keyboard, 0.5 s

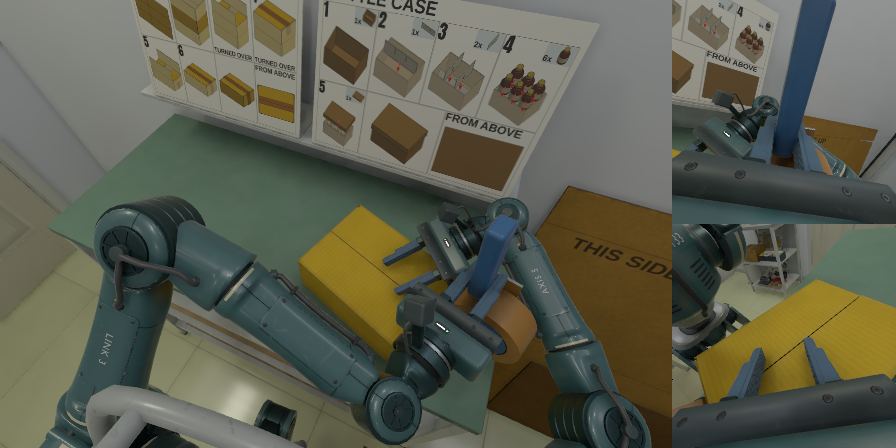R 102 561 280, -84 49 -23, -27 0 96, 50. L 191 407 198, 70 0 72, 71 -13 -69, 22. Base. Camera 679, -1 82 57, 100 1 0

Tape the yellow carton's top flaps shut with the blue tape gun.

L> a12 r30 w12 k3 l2 x14
